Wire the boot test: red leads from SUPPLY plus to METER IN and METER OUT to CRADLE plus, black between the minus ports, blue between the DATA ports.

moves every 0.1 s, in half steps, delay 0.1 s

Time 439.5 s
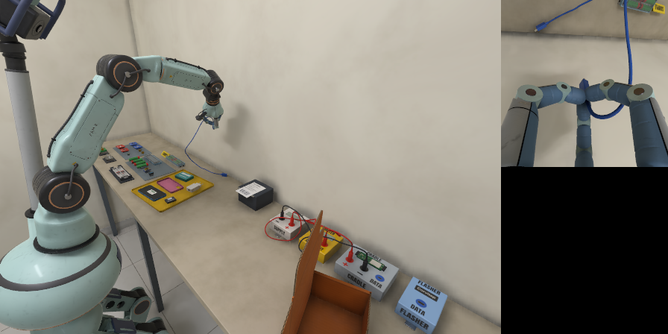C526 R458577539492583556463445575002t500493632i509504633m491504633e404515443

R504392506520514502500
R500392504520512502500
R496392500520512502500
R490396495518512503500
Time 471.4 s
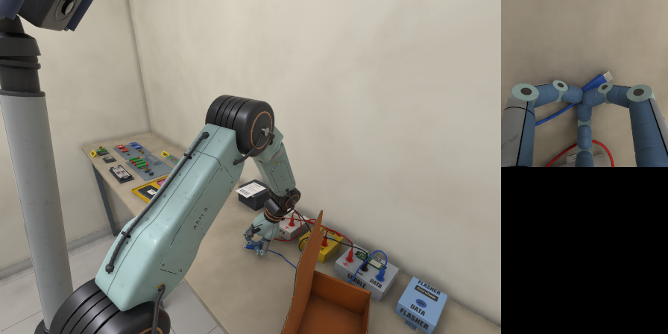C526 R508655413467594507473483595002t500489632i505503628m491505631e497532362

R500492500t500503498m505497497
R500492500i498499500
R500492500
R500490500
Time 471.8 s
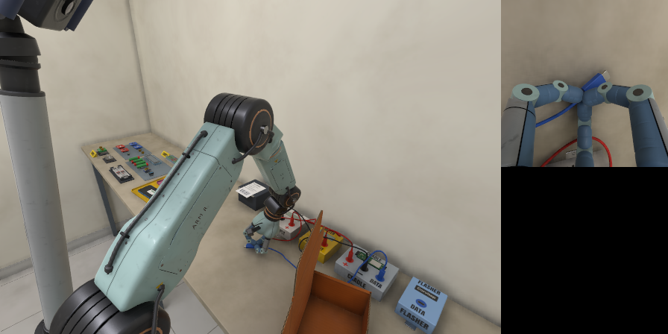C526 R508654413467594507473483595002t500490632i505503629m491505632e497531361

R500490500
R500488500
R500484500
R500478500
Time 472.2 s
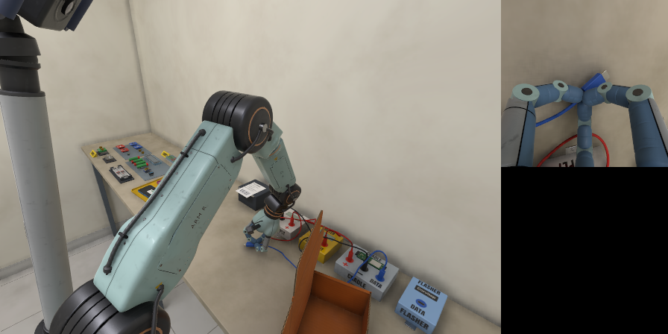C526 R508652413467594507473483595002t500489632i505503629m492505632e496530360

R500468500
R500464500
R500476500
hold
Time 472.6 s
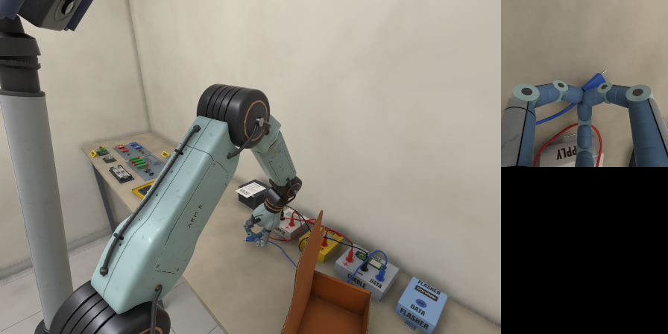C526 R508645413467594507473483595002t500490632i505503629m492505632e494526357

R500500502
hold
hold
hold
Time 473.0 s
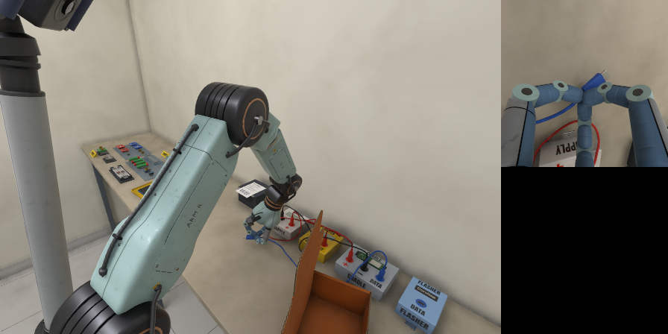C526 R508644413467594507473483595002t500490632i505503629m492505632e494526357

hold
hold
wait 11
R502492500500506504500
R506482502501514510500
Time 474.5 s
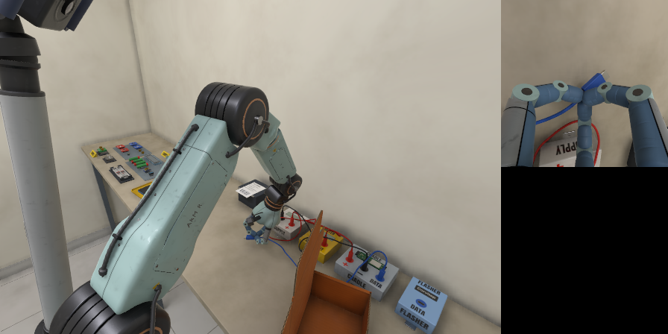C526 R508644413466594507474483595002t500490632i505503629m492505632e494526357

R510470503499524514500
R514464505499530518500
R514458505500532520500
R516458505500530520500
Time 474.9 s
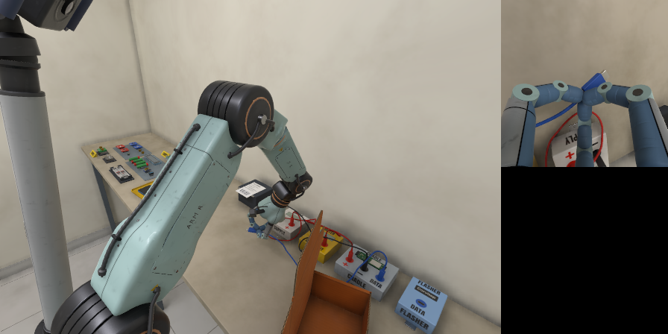C526 R510637414458590515494481598002t500490632i505503629m492505632e496525354

R517456507500530520500
R519456506500532522500
R521454506502532522500
R521452506502532522500
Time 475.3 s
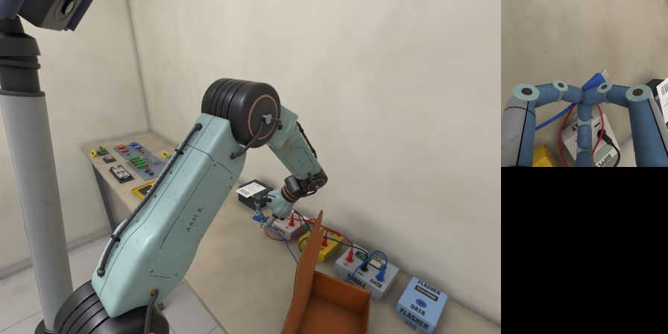C526 R513627415449582526521482596002t500490632i505503629m492505632e498523350

R521450506500532522500
R523450506500530522500
R525448506500528522500
R527448506502530524500
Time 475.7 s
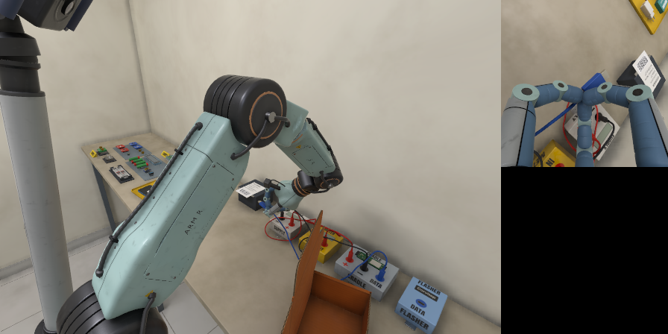C526 R518616417444573539545488588002t500490632i505503629m492505632e500522346

R527448506502530524500
R531448506500530524500
R532450503500530524500
R534452501502528524500
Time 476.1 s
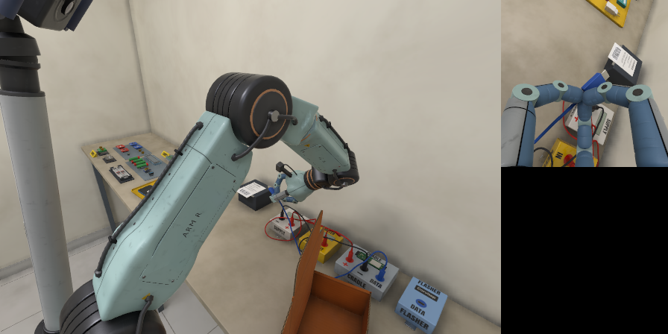C526 R524604418442563552566497575002t500490632i505503629m492505632e501520342

R540452497502528524500
R542456495500530524500
R542460493500528524500
R545462490502528524500
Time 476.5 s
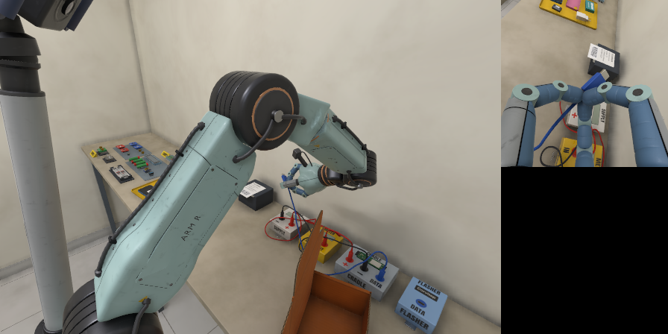C526 R532593418445552565580510559002t500490632i505503629m492505632e503519338

R549464486502530524500
R549466484500530524500
R549468484500528524500
R551470482502528524500
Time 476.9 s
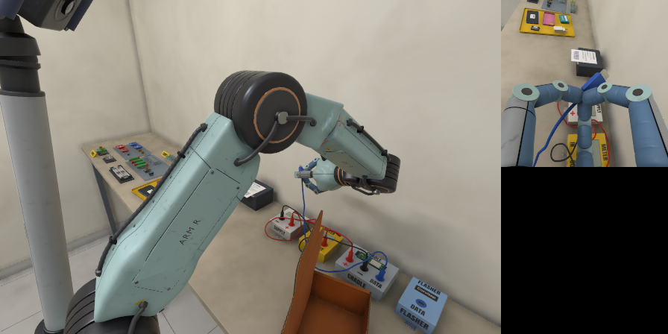C526 R543585415452542577588526540002t500490632i505503629m492505632e505519334

R553474480502528526500
R550476478502528526500
R552476476500528526500
R552476474500528526500
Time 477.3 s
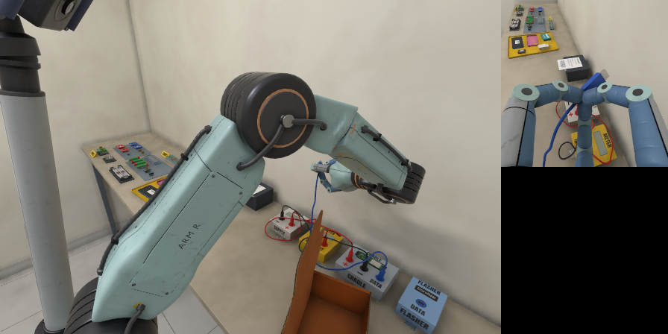C526 R555579411462533587588542522002t500490632i505503629m492505632e507519331

R552480472502528526500
R552484470502528526500
R552486468502528526500
R552488468502528526500
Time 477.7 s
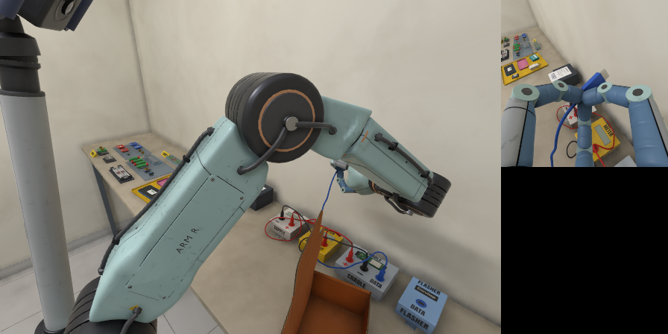C526 R566575405476526593580559505002t500490632i505503629m492505632e508519327

R549492464502528526500
R549496462502526526500
R549500460502526526500
R547504458502528526500
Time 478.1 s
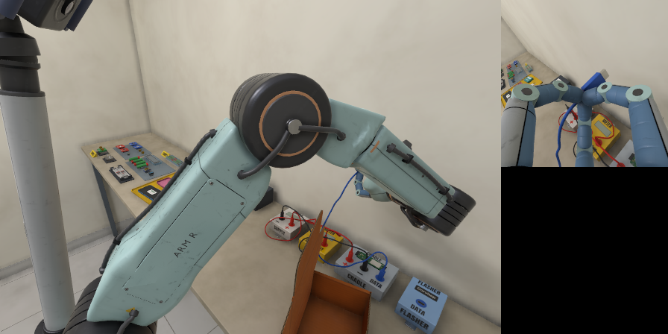C526 R578573397490521597567574491002t500490632i505503629m492505632e510519323

R547506456502528528500
R545506456502526526500
R544510454502526526500
R539512459504524526500
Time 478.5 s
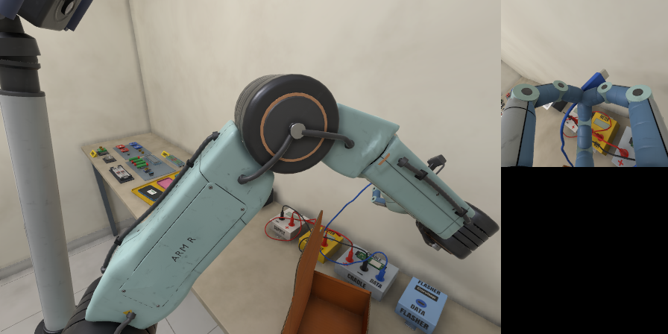C526 R588574387507519598547586481002t500490632i505503629m492505632e511519319

R524506476503516516500
R509502491
hold
hold
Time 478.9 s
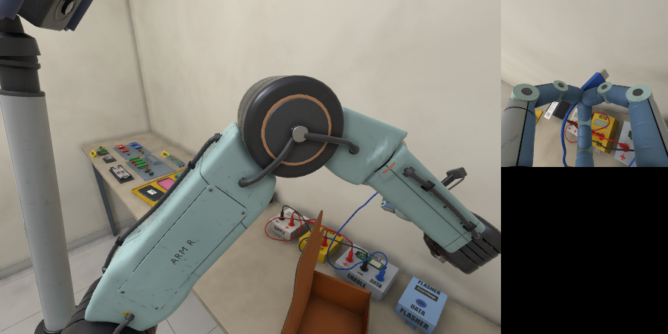C526 R593575383514518597537591478002t500490632i505503629m492505632e511519317

R514504481501512510500
R531510461502522522500
R536512453504526526500
R538514455506528528500
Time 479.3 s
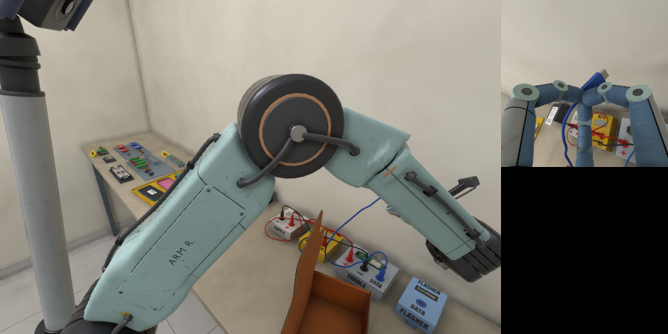C526 R597577377523518596524594476002t500490632i505503629m492505632e511518316

R537520457506526526500
R535524457506526526500
R533530457506528528500
R529534462506528528500
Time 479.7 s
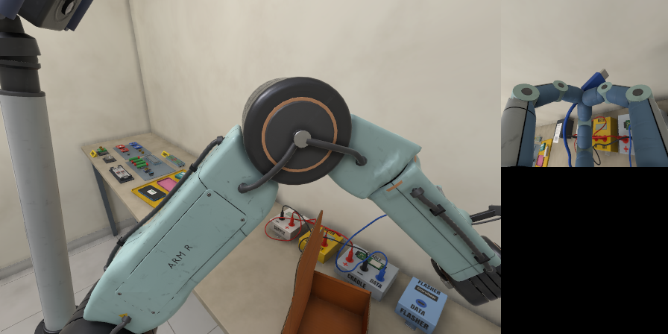C526 R606581367538520591500598479002t500490632i505503629m492505632e512519314

R525540466504526526500
R522544470506524528500
R516550475506524528500
R512556479506526528500
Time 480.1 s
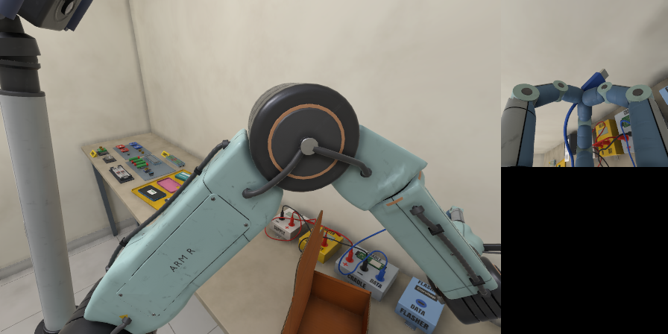C526 R611590360550524583477596486002t500490632i505503629m492505632e514520312

R509560483506526528500
R505560488506524528500
R503558490506524530500
R501558492506524530500
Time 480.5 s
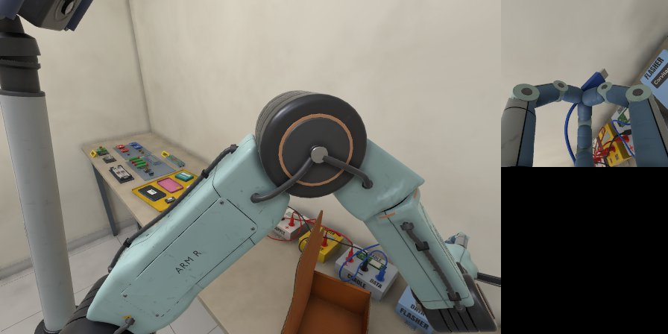C526 R613604356559532574455589498002t500490632i505503629m492505632e516522313

R502558494506526528500
R502556494506526526500
R500554494506526528500
R498550496508524527500
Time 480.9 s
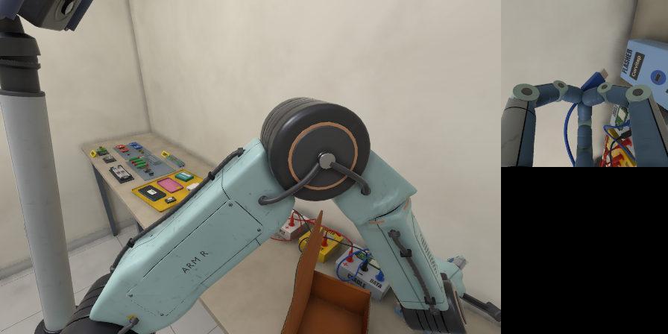C526 R614616354565541565438578513002t500490632i505503629m492505632e518525315

R496546498508526525500
R496544502508526525500
R496538502506524524500
R496530502506520520500
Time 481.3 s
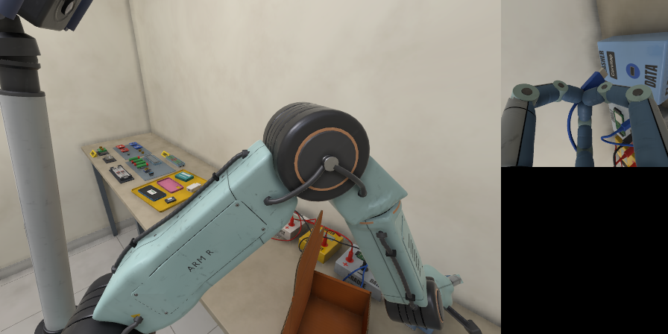C526 R613627354567549555429563531002t500490632i505503629m492505632e520527318

R496522502505514516500
R496516502503510512500
R498506502500506506500
hold
